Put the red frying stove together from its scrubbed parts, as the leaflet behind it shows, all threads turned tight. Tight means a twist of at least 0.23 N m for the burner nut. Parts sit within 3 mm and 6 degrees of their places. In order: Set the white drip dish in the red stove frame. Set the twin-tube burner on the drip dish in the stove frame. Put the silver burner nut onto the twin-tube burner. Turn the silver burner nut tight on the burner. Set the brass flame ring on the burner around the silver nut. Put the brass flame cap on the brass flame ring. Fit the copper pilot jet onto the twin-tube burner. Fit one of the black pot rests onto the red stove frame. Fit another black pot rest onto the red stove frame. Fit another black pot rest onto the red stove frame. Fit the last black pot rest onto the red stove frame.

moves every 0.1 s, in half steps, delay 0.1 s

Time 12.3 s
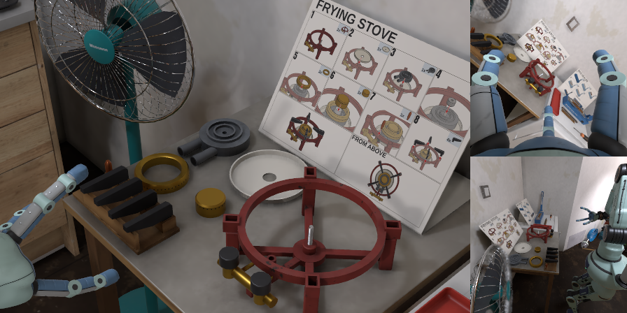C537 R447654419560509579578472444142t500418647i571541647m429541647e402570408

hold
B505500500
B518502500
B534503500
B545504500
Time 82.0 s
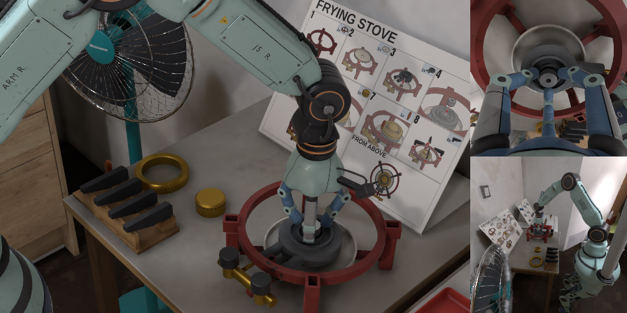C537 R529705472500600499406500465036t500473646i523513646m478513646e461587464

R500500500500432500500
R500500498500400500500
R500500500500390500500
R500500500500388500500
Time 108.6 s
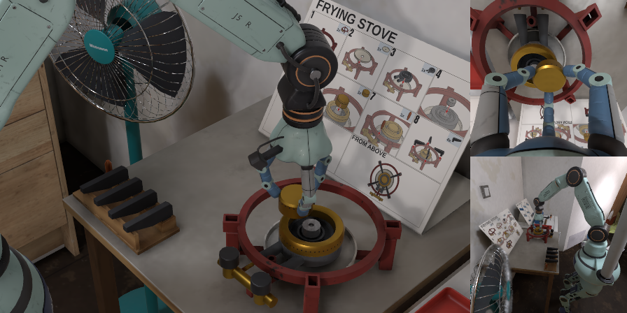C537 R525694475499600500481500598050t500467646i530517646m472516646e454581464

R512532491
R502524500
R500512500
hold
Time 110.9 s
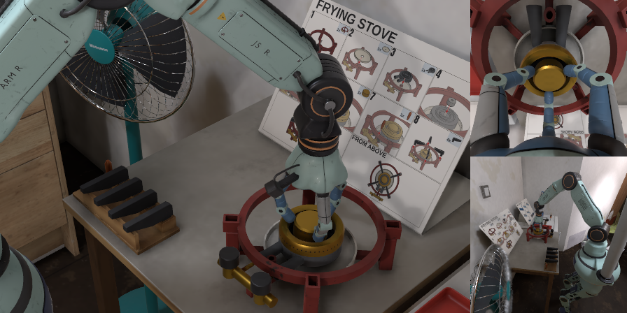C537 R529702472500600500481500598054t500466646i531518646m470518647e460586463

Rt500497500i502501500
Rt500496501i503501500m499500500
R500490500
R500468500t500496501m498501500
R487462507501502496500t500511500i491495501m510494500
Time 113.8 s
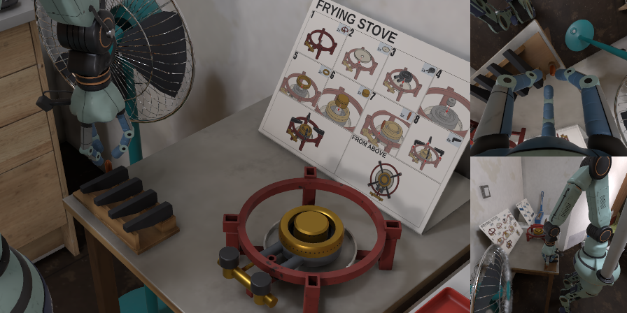C537 R439707525500600500539500592025t500480647i518511647m482510647e421570481

hold
R502516510
R506532517
R505540513
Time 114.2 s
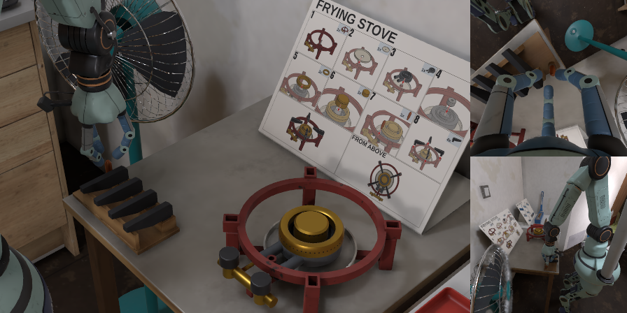C537 R439708526500600500539500592025t500480647i518511647m482510647e422571483

R501538504
R500524500
hold
hold
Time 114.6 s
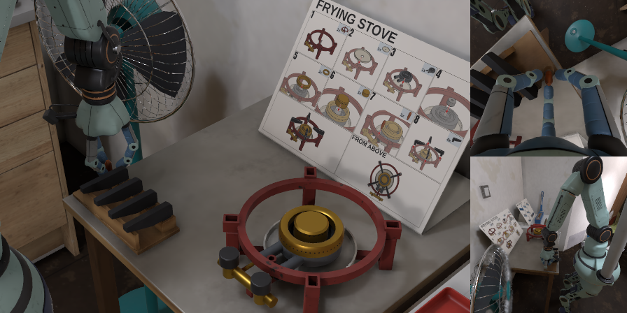C537 R439715527500600500539500592025t500480647i518511647m482510647e425575490

Rt500505500i495497500m505498500
hold
Rt500505500i495497500m505497500
Rt500505500i495497500m505497500
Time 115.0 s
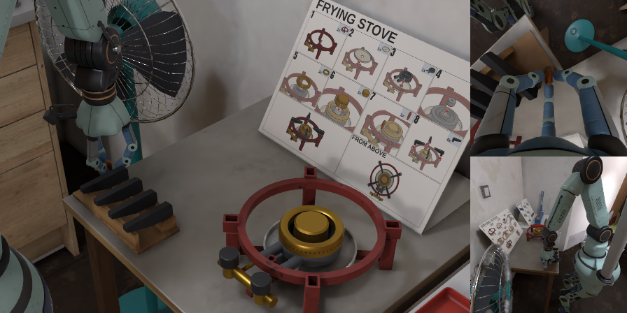C537 R440715527500600500539500592016t500484647i514508647m486509647e425575490

Rt500505500i495497500m505497500
Rt500505500i495497500m505497500
Rt500502499i497498498m502499499
Rt500510494i487492491m512493492
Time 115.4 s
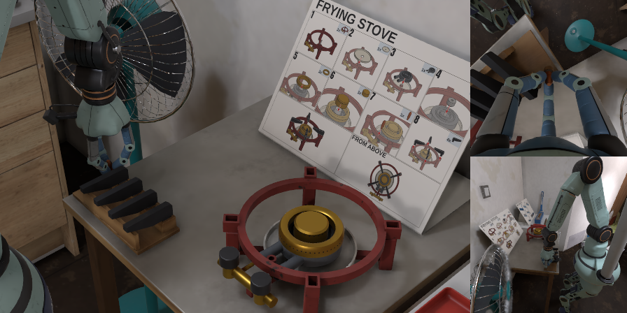C537 R440715527500600500539500592010t500487648i511507648m489506648e425575490

Rt500518489i478486483m521487484
Rt500523486i472483478m527484479
Rt500522487i473484479
Rt500516491i480487486m520489486
Rt500515491i481488487m518489487
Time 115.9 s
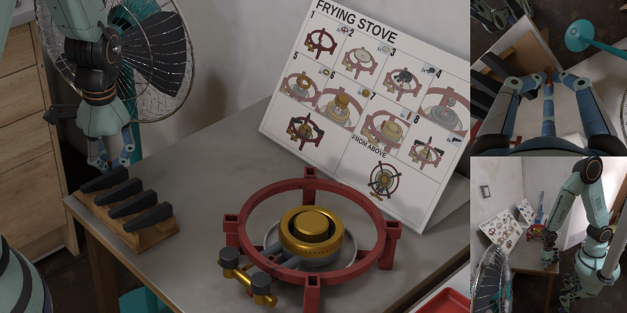C537 R440715527500600500539500592006t500489646i510506646m491506646e425575490

hold
hold
hold
R500480500
R502458498
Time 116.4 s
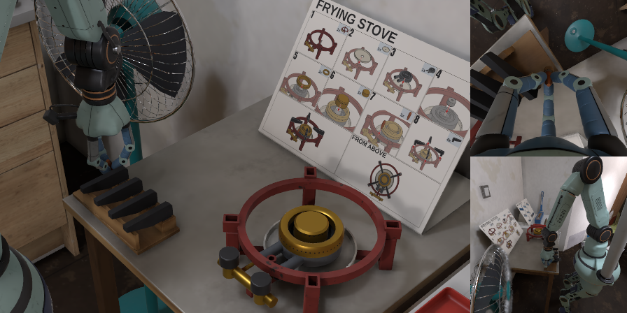C537 R440715527500600500539500592007t500488646i510506646m491505646e425575490

R506440490500498500500
R518432480500496500500
R541434462500492500500t500517491i480487486m520489486
R559442444500486500500t500519489i477485483m522487484
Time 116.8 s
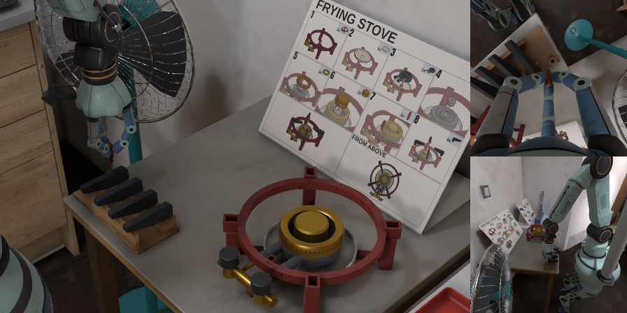C537 R443702524500600500537500593007t500488646i510506646m491505646e421569479

R571454433500482500500t500521488i475484481m524486482
R577466430500482500500t500522487i474484479m525485480
R578476428498482500500
R580482425498482498500
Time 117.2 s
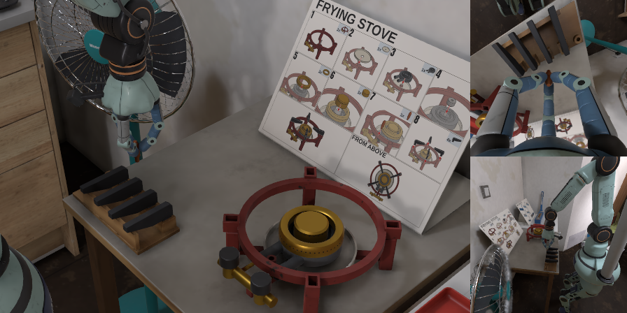C537 R458692510499600501525499597006t500489646i510506646m491506646e418565466

R582488425500482498500
R582492425500480498500
R582494425498480498500
R584498424498482498500
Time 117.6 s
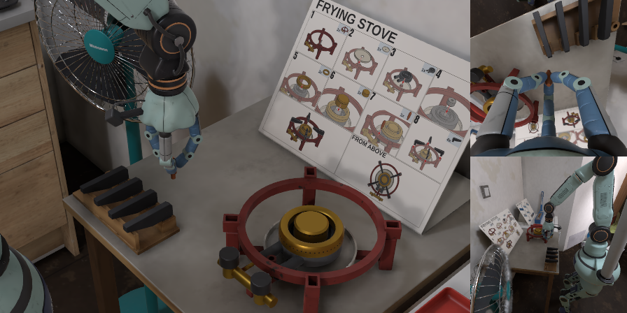C537 R473690495499600501513499599006t500489646i510506646m491506646e420565462

R584502424498482498500
R583504422498480498500
R583508422500480498500
R582512425499482496500
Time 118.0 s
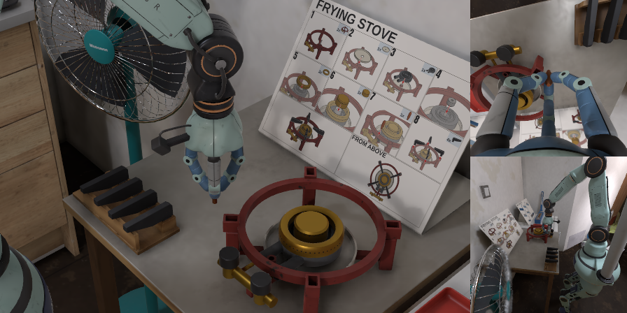C537 R493689476499600501496499600006t500489646i510506646m491506646e429567461

R582518425497482497500
R578524428498482498500
R559534444498486498500
R539538465500492498500
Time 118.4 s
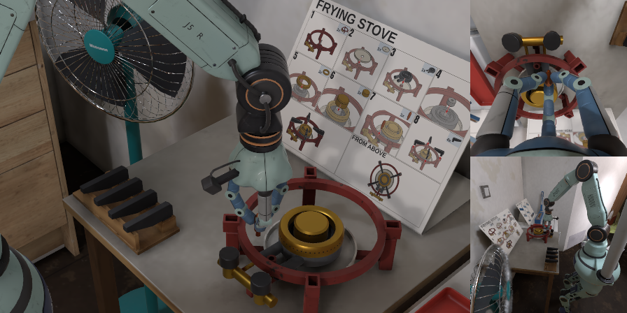C537 R509693461499600501484499599006t500489646i510506646m491506646e441573458

R519526484500496498500i475483480
R505512495t500519489i477484483m522486483
Rt500515492i482487488m518489488
hold
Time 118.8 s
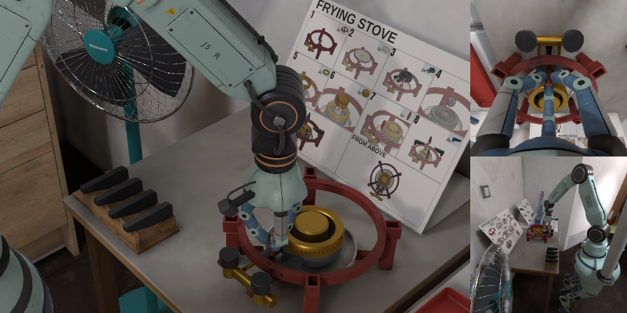C537 R512698457500600500481500598007t500488646i510506646m491505646e448576457

Ri481487487
Rt500516491
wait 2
R500504502498500502500
R500508502497500505500
R500510502
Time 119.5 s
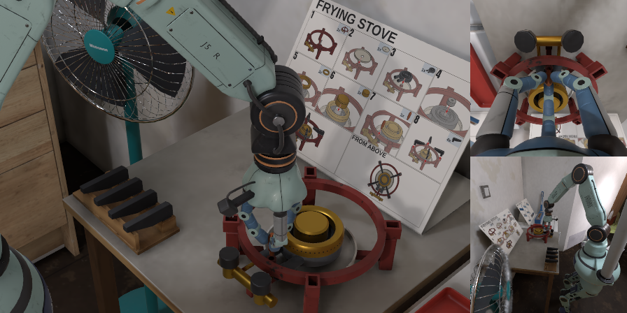C537 R512698457500600500481500598007t500488646i510506647m491505646e448576457

R500512500
R500512500
R502510500
R500506500
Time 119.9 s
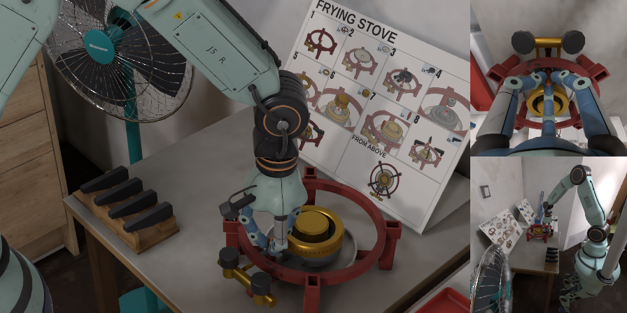C537 R512701458498600499481501598007t500488646i510506647m491505646e450578457

hold
hold
hold
R500506500
R500510500
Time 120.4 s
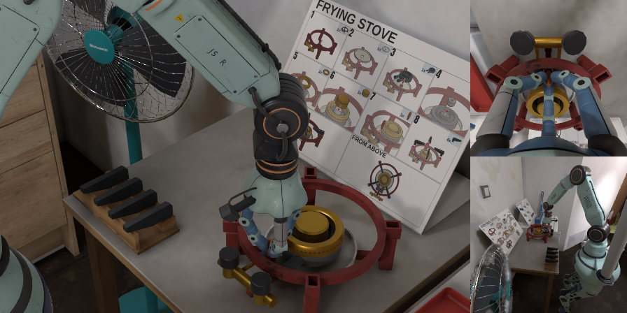C537 R512702458498600499481501598007t500488646i510506647m491505646e450578457

R500510500
hold
R500502500
hold
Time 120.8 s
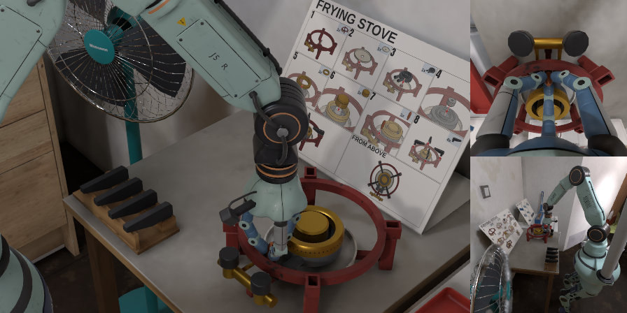C537 R512703458498600499481501598007t500488646i510506647m491505646e451579457

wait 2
Rt500508496i490493494m509494495
Rt500501500i499500500m501500500
Rt500498500i502501500m498501500
Rt500496500i503502500m497502500
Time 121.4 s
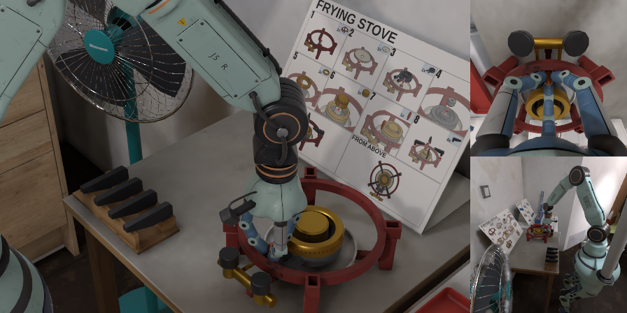C537 R512703458498600499481501598009t500487647i511507647m490506647e451579457

Rt500496499i503502499m497502499
hold
Ri502501500m497501500
Rt500499500
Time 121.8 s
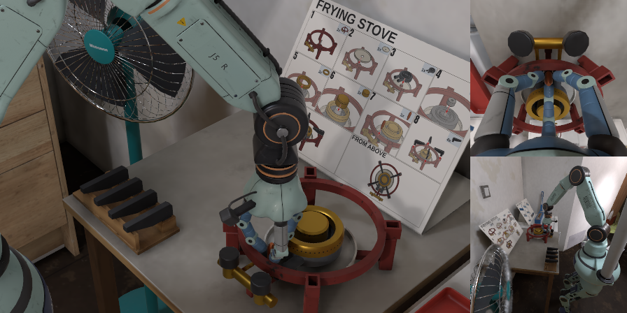C537 R512704458498600499481501598017t500483646i514509646m487508646e451579457

R500488500
R500466500i501500500m499501500
R497456503500498498500t500494500i505503500m494503500
R487462507501496494500i505503500
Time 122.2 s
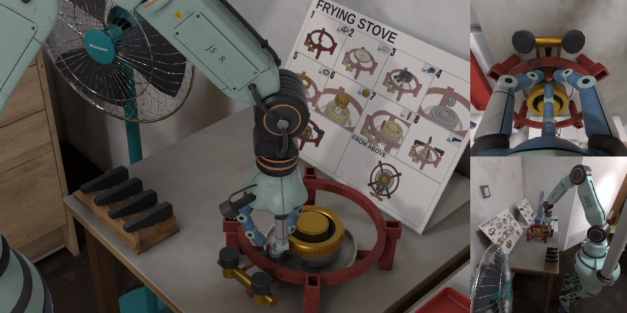C537 R512699458498600499481501598020t500482646i515509647m485509646e449577457

R473476516501494487500
R460488523503490477500
R449496530504486471500
R444500533504484471500
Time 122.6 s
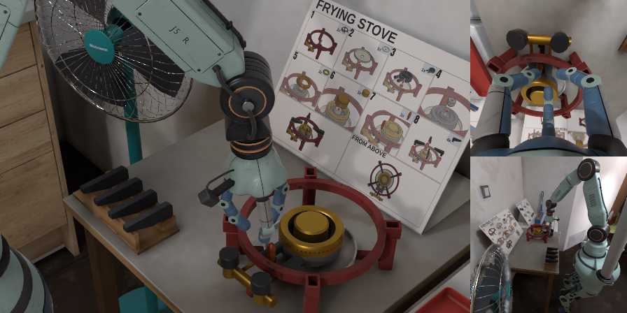C537 R506694462511599501475502597031t500476646i520512647m480511646e439571458

R437504538505480474500
R428508546504478481500
R423512550500478492500
R421514552497476507500
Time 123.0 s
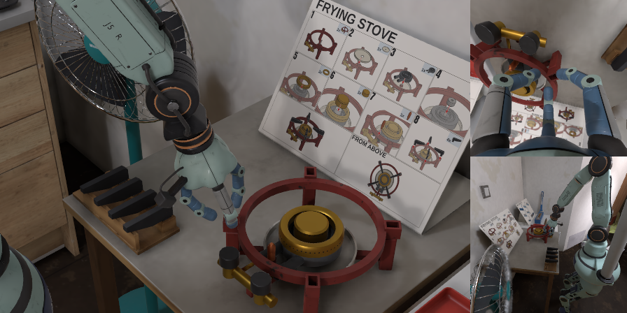C537 R492695471528596506461505592031t500476646i520512647m479511646e424565458

R426516553494476520500
R431516552491478526500
R433518549490478529500
R431522550489478527500
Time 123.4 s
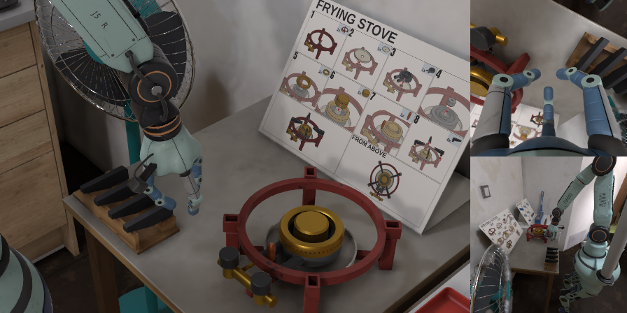C537 R478698481517598505447504585031t500476646i520512647m479511646e421565460

R440526544493480522500
R454528533495484513500
R472524520497490507500
R488514509
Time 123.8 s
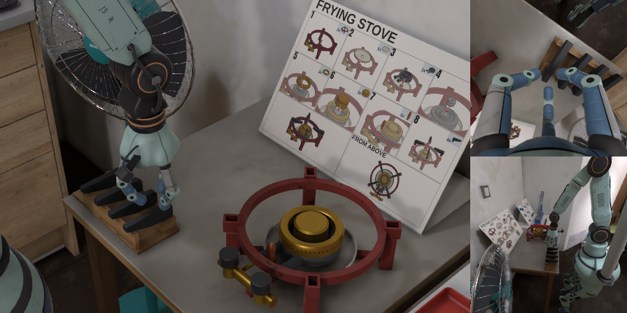C537 R464704491501600500434501576031t500476646i520512647m479511646e425567465

hold
hold
R500500500
hold
hold
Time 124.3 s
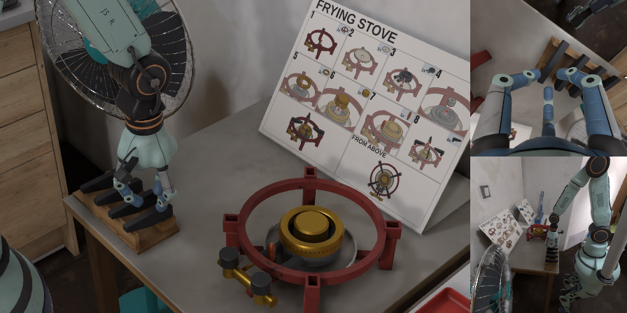C537 R463705491500600500434500575031t500476646i520512647m479511646e426567467

R497516497500502500500
R497532495
R497538497
R500532500
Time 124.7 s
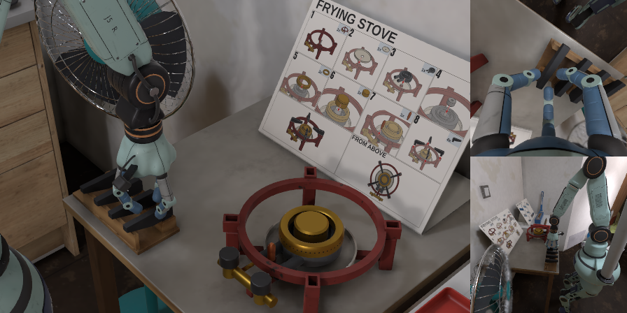C537 R463710491500600500434500575031t500476646i520512647m479511646e429569468

R500520500
hold
hold
Rt500504500i496497500m504498500
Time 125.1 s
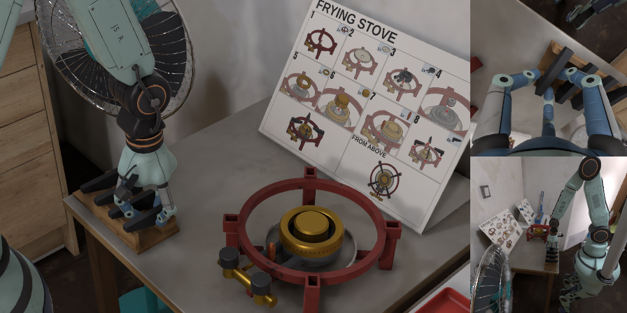C537 R463713491500600500434500575031t500476646i520512647m479511646e433571471

hold
Rt500504500i496497500m504498500
Rt500504501i495497500m504498500
Rt500504501i495497500m504498500
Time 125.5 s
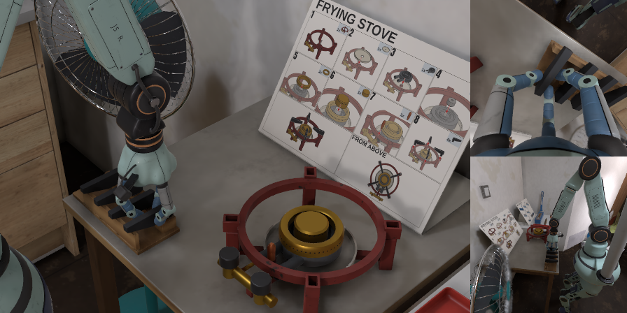C537 R463713491500600500434500575022t500481646i516509647m483510646e433571471

Rt500504500i497499500m504498500
Rt500501500i500500499m504497500
Rm505497499
Rm505496499
Rm505496499
R500500500m505496499
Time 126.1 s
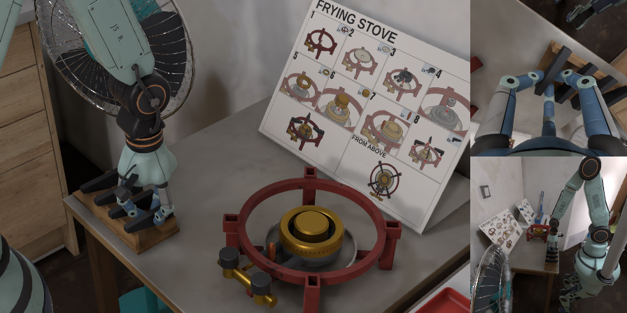C537 R463713491500600500434500575016t500483647i514509646m488508647e433571471

Rm506496499
Rm506495499
Rt500501499m506495499
Rt500506498i496497498m506494496
Rt500515493i485491492m516488488
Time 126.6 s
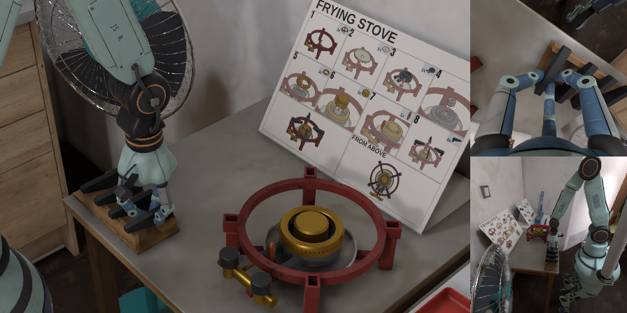C537 R463713491500600500434500575014t500482647i514509646m492507649e433571471

Rt500522488i477486484m525483479
Rt500524486i478486484m524482478
Rt500524486i482487486m522482480
Ri480487485m521482481
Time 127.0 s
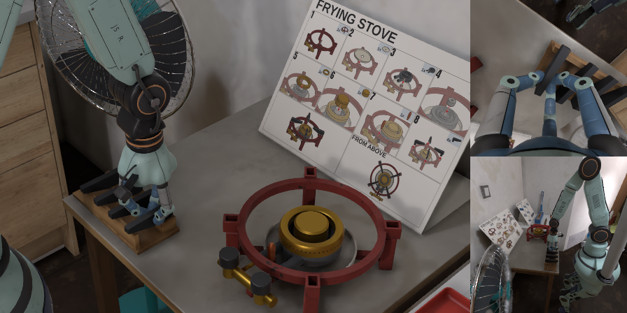C537 R463714491500600500434500575006t500484647i508506643m497506646e433571471

hold
hold
R500480500
R500460500
R504446499500502500500
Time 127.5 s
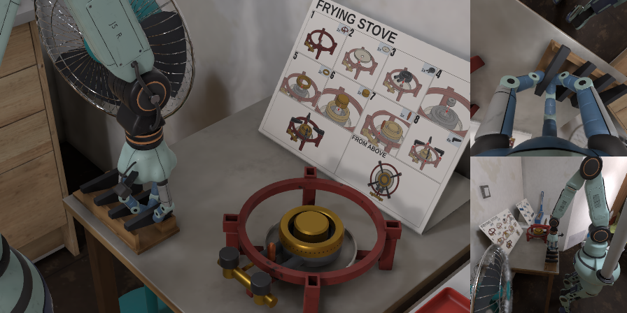C537 R463711491500600500434500576006t500484646i507506643m497506645e431570470

R512440497500504500500m520481482
R540438493500510500500
R567444487498516500500
R589454485498520500500
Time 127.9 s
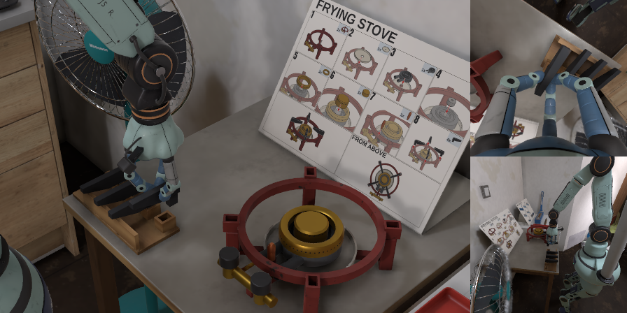C537 R469698489500600500439500579006t500484646i507506643m496506646e423566464

R599466483498522500500
R602476482498524500500
R602480480498524500500m519480482
R602484480498524498500
